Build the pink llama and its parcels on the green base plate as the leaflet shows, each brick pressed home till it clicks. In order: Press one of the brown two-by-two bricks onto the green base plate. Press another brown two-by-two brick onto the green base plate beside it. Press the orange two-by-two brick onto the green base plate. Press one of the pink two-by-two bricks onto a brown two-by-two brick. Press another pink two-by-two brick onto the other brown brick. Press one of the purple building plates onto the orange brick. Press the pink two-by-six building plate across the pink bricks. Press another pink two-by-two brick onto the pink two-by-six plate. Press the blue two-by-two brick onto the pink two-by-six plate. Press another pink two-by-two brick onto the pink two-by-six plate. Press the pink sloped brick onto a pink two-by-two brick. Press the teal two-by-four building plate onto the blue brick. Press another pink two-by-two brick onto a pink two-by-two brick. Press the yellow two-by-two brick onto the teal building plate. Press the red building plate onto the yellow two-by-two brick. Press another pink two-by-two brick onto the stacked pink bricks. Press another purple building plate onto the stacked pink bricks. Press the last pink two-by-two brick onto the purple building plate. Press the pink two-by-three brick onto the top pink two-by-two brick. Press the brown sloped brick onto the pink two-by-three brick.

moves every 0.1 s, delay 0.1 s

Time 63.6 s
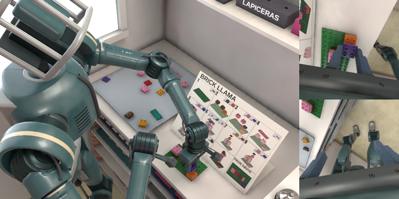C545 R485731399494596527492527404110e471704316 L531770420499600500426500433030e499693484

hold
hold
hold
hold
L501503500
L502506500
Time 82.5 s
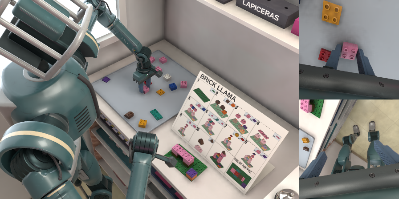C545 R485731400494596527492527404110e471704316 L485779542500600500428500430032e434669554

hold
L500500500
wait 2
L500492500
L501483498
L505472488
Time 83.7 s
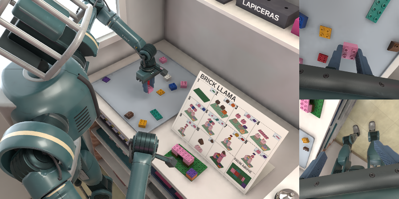C545 R485731400494596527492527404110e471704316 L492763523500600500428500431030e436669553

L519496445e538512493
L519496446
L520495447500501499500
L518497446
L518497446499501500500
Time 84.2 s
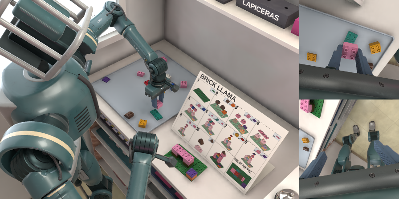C545 R485731400494596527492527404110e471704316 L502761495500600500427500432030e457676547

L519496446
L519495446500501500500e544511470
L519496446e543508467
L518497446
L518498447499501500500
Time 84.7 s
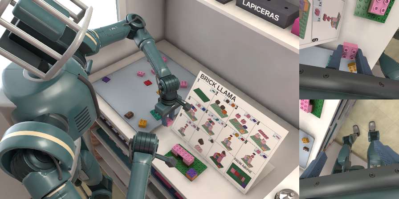C545 R485731400494596527492527404110e471704316 L511759470500600500426500433030e475681535

L518502448
L516506453
L511511466
L506512482
L503509493
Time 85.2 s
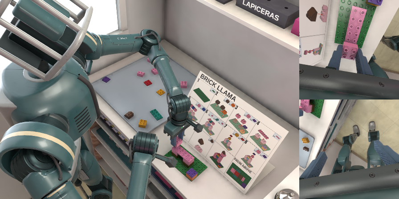C545 R485731399494596527492527404110e471704316 L518762447500600500426500433030e491687515

hold
hold
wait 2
L500504500
L500506500
L500505500
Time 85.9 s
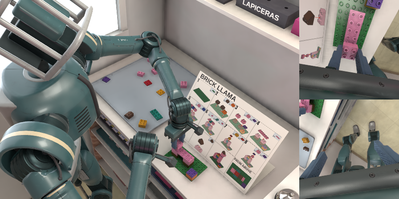C545 R485731400494596527492527404110e471704316 L519765446500600500426500433030e491689513

hold
hold
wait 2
L500503500
L500506500
L500508501
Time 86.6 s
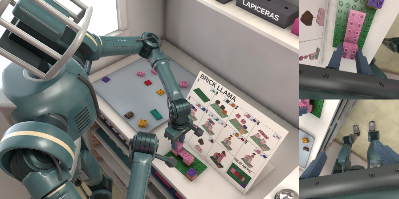C545 R485731400494596527492527404110e471704316 L519766446500600500426500433030e491689513

L500508501
L500511501
L500511502
L499511502
hold
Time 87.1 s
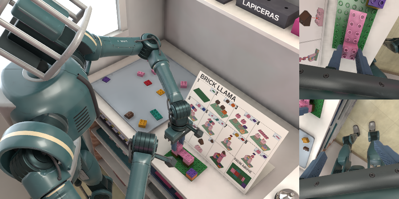C545 R485731400494596527492527404110e471704316 L519767446500600500426500433030e491690512

hold
L499505502
L499501502500500500514
L499500502
L500500501
L500500500
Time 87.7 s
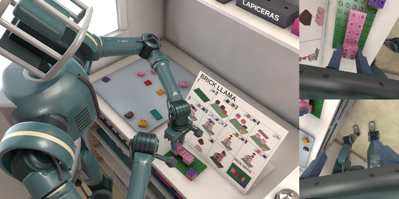C545 R485731400494596527492527404110e471705316 L518767447500600500426500433030e491690513

hold
hold
hold
hold
L500499500
L500492500
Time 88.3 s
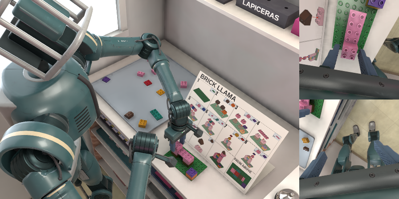C545 R485731400494596527492527404110e471704316 L518767447500600500426500433044e491690513

L499482502
L495472510
L490469522500501500500
L487480537500503500500e481483534
L486496550500505501500e473485539
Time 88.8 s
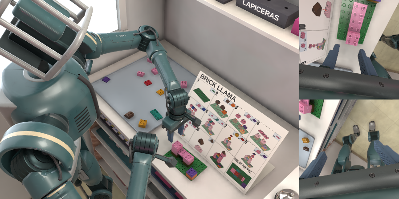C545 R485731399494596527492527404110e471704316 L515756455501600500424500434044e487683523

L489506556500505501500
L493507558500505500500
L497507558501505500500
L499507558501506500500
L501507559500506500500
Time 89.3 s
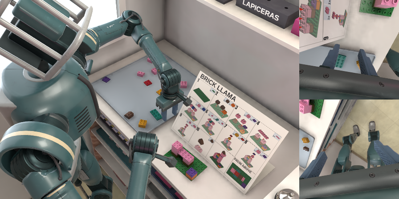C545 R485731400494596527492527404110e471705316 L512758482500600500419500441044e472679538

L501507559500505500500
L501506559500505500500
L501506558500506500500
L503506559501506500500
L504507558501505500500
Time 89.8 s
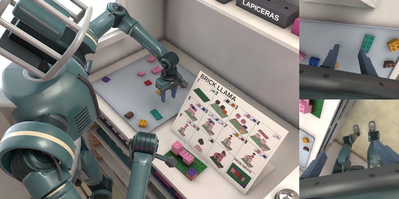C545 R485731400494596527492527404110e471704316 L512762512500600499414500450044e456675548

L506507558500505500500
L509507557500506500500
L514508554501506500500e506500498
L518511547501505500500
L516514532
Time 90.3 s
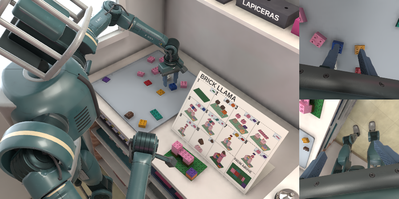C545 R485731400494596527492527404110e471704316 L519766543500600500409500458044e453674549

L508516516
L503510505
hold
L500500500
hold
L500501500
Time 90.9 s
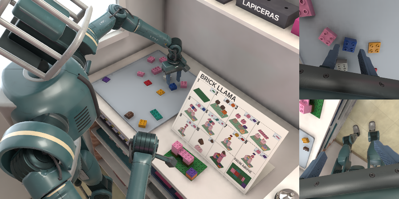C545 R485731400494596527492527404110e471704316 L521771547500600500409500459044e456677547

L500507500
L499513499
L499518499
L500518500
L501513500
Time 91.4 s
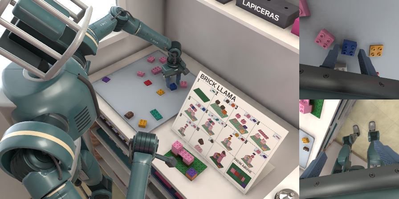C545 R485731400494596527492527404110e471704316 L520776547500600500409500459044e458679546

L500507500
hold
hold
L500500500500500500460
L500500500500500500460
L500500500500500500460
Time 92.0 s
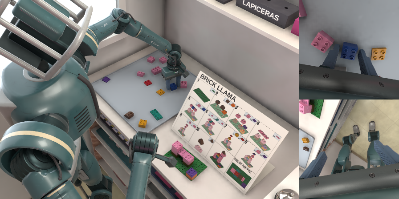C545 R485731400494596527492527404110e471704316 L521779547500600500409500459040e459681545

L500500500500500500465
hold
hold
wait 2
L500492500
L499483498
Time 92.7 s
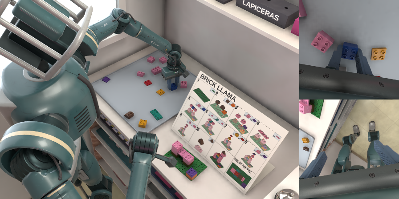C545 R485731400494596527492527404110e471704316 L520779547500600500409500459030e459681545

L497472489
L494467476500499500500
L491471462500497500500
L489480453499496501500
L488488448499495501500
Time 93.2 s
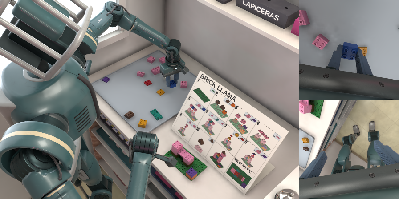C545 R485731400494596527492527404110e471704316 L518765536500600501410501457030e453675549

L488492447500495500500
L487494446500495500500
L488495446499495500500e513500495
L491495445499495500500
L495494444500495500500
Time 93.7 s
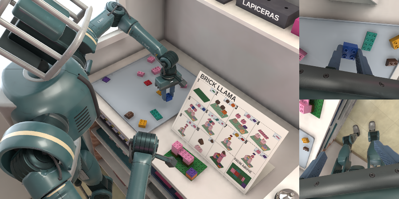C545 R485731400494596527492527404110e471704316 L511761508500600500414500449030e455674548

L499494444500495501500
L503495444500495501500
L507495445499495500500
L510494445499495500500
L513494446500495500500
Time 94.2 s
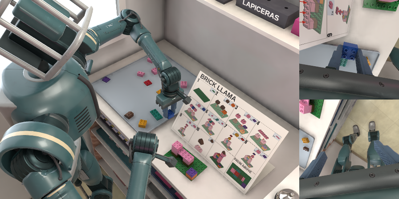C545 R485731400494596527492527404110e471705316 L512758480500600500419500442030e470678540

L516494446500496500500e538505463
L517495446500496499500
L517496448500495499500
L516501449499496500500
L515505453499497500500
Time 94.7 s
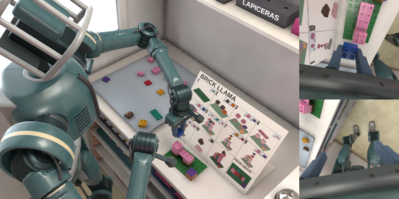C545 R485731400494596527492527404110e471704316 L521756449500600500424500435030e491683516

L510510467500498500500
L505512482
L502509494
hold
hold
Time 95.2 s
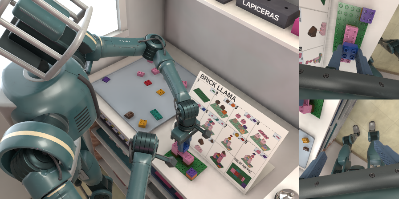C545 R485731400494596527492527404110e471704316 L524760440500600500425500433030e495686507

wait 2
L500504501500499500500
L500508502
L500511501
L500511501
L499510501
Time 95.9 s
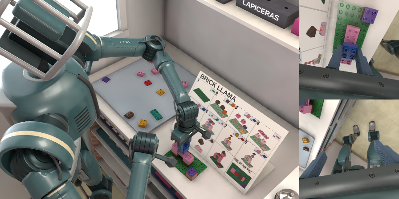C545 R485731400494596527492527404110e471704316 L524763440500600500426500433030e495688506

L499507501
hold
L500501500
hold
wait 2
L500503500
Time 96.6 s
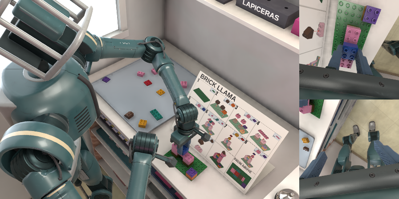C545 R485731400494596527492527404110e471704316 L524766441500600500426500433030e494689506

L500505500
L500507501
L500508501
L500511501
L500512501
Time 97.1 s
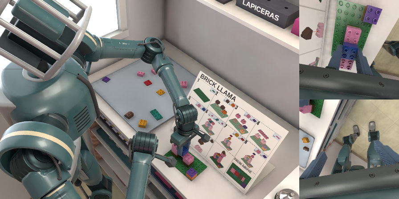C545 R485731400494596527492527404110e471704316 L524768441500600500426500433030e494690506

hold
hold
L500506501
L499501502500500500514
hold
L500499500
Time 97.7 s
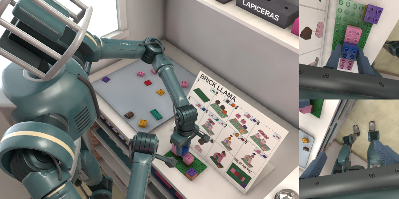C545 R485731399494596527492527404110e471705316 L524768441500600500426500433040e494690506

hold
L501497500
L501491500
L498482501
L489473508500499500500
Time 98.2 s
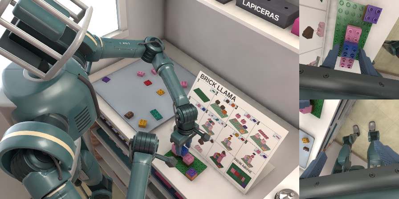C545 R485731400494596527492527404110e471704316 L524764441500600500426500433044e494688507

L478470518
L467479528500496500500
L460493537500493500500e476491541
L463503545500490501500e469493544
L471505551500489501500e463492545
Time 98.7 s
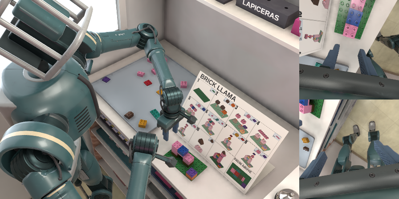C545 R485731400494596527492527404110e471705316 L509756454501600500431500428044e488683521

L481506555500489501500
L490506558500489500500
L497507559500489500500
L502506559500489500500
L505506560501489500500
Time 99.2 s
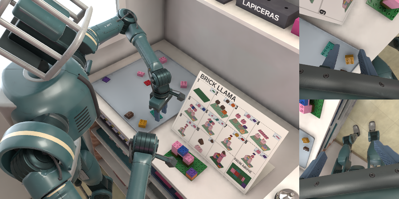C545 R485731400494596527492527404110e471704316 L503759483500600499447500415044e467679542

L506506559501490500500
L506506559500490500500
L506506559500489500500
L507506559500489500500
L510506557500489500500
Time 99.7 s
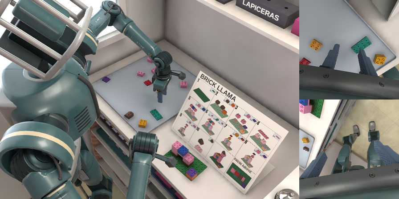C545 R485731400494596527492527404110e471704316 L506762514500600500464500407044e450674550

L516505557500489500500
L522505553500489500500
L532505547501489500500e521504493
L541505540501490500500
L547506533501491499500
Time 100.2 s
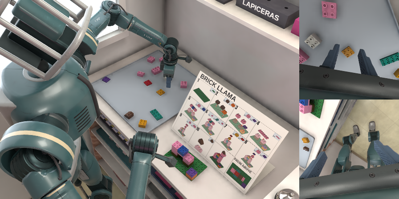C545 R485731400494596527492527404110e471704316 L520765543499600500485500401044e454675549

L546510527500492499500
L533513517500495500500
L520514509
L508510503
hold
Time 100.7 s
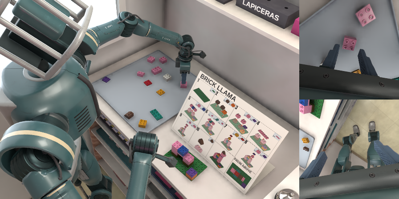C545 R485731400494596527492527404110e471704316 L534771551499600499493499400044e467682540

hold
hold
L501507499
L501513499
L501518499
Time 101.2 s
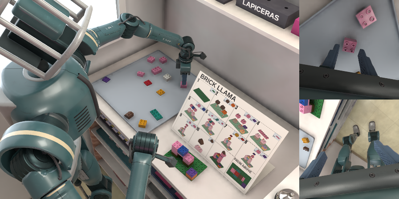C545 R485731400494596527492527404110e471704316 L535773551500600500492500400044e469683539

L501518500
L500513500
L500507500
hold
hold
